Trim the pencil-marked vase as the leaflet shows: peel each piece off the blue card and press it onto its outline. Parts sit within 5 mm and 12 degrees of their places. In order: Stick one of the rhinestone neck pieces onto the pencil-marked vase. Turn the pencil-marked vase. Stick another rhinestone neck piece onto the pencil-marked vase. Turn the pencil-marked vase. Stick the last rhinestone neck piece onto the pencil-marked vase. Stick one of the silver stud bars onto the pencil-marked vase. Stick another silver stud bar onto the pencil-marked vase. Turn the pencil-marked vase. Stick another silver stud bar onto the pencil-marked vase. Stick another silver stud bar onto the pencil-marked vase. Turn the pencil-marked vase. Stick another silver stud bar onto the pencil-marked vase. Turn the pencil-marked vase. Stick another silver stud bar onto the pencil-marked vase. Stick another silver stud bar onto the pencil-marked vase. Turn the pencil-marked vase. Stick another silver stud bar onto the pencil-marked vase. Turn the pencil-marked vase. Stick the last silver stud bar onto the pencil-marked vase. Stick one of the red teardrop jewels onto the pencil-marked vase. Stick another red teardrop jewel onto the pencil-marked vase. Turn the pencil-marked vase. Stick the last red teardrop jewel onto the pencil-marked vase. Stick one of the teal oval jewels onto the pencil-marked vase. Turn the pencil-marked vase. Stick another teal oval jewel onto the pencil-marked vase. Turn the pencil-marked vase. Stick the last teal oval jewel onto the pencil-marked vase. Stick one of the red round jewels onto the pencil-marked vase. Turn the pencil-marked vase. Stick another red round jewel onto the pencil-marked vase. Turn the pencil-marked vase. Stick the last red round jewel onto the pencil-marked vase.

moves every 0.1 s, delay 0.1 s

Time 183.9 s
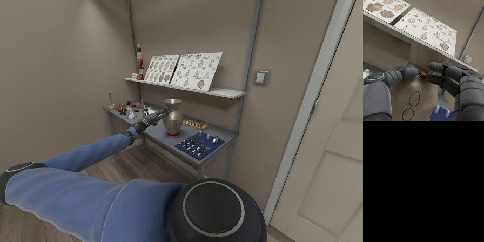C523 R471578499566473570560463429021t500477658i515520660m485521660e380583332 E428522

R503496502
R501496502501502499500
R500497502501503499500t500501500
R502497500500499500500
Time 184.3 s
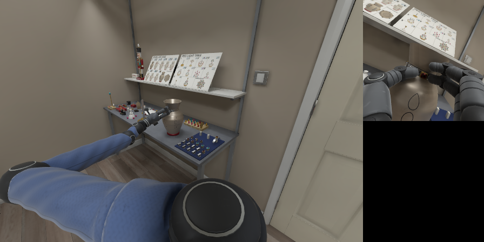C523 R471577500567472569559463428021t500477658i515520660m485521660e381584334 E428522

R504497498499495501500t500500501
R502497498500499500500
R500498500501504499500
R500499501500501500500e502500505
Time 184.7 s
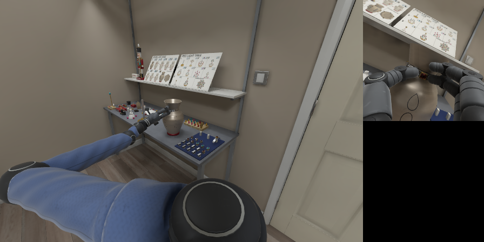C523 R472577500566472570560463429020t500478659i515521660m485521660e381584334 E428522

R503498498499496501500t500499500e499493500
R503497497500497501500
R501498498501501500500
R498499499
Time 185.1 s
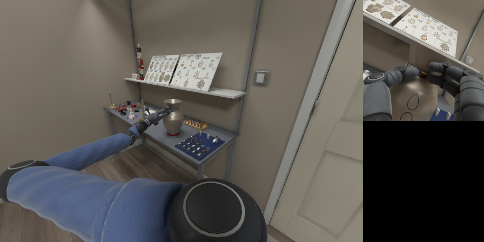C523 R472577500565472571561463430021t500477658i515520660m485521660e381582334 E428522

R498499498
R499500497
R499501496
hold
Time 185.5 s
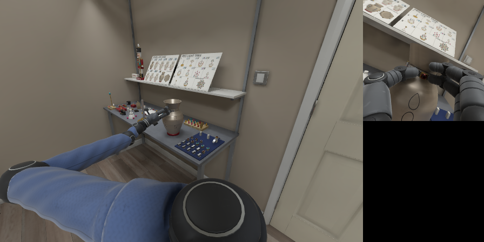C523 R471578499566472570559463429021t500477658i515520660m485521660e381583333 E428522

hold
hold
hold
R502498499
R503498499
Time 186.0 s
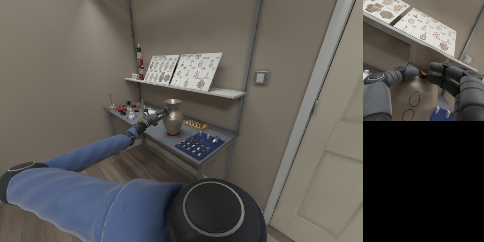C523 R471578499566472570560463429021t500477658i515520660m485521660e381584333 E428522

R503497501
R502496502
R501496503500502500500
R500497502500503499500
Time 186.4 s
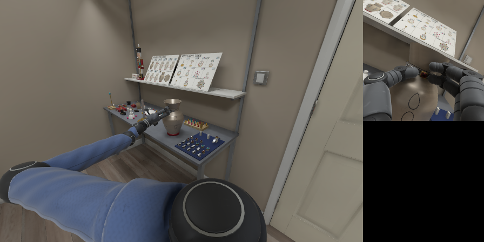C523 R471578500566472569559463428021t500477658i515520660m485521660e381584334 E428522

R502497500500499500500
R504497497499495501500
R502497498500499501500
R499497501501504499500
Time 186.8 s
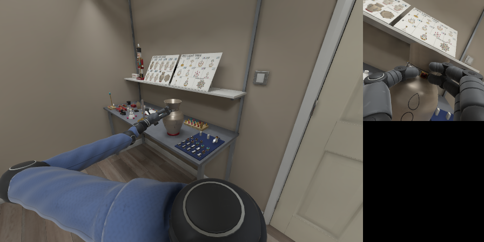C523 R472578500565473571561463430021t500477658i515520660m485521660e381583334 E428522

R500499501500501500500
R503499498499496501500
R503497496500497501500
R501498498501501500500
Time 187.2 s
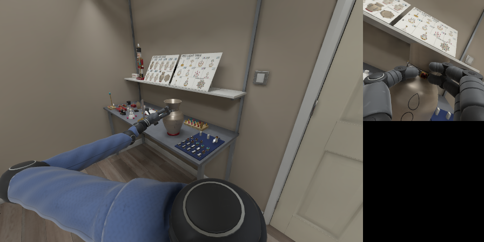C523 R472578500565473571561463430021t500477658i515520660m485521660e381583334 E428522

R498499499
R498500498
R498500496
R499501496
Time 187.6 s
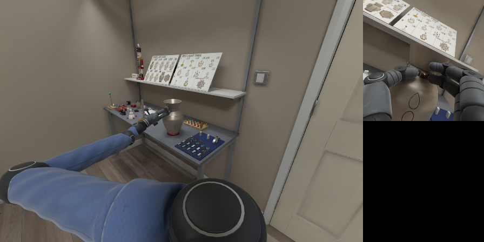C523 R471578499566472570560463429021t500477658i515520660m485521660e381584333 E428522

hold
hold
hold
R502497500
hold
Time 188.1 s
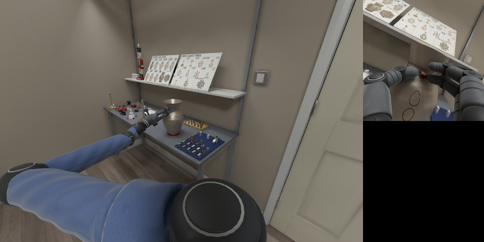C523 R471579499566472570560463429021t500477658i515520660m485521660e381584333 E428522

R503496501
R503496502500500499500
R502496503501502499500
R501498502501503499500
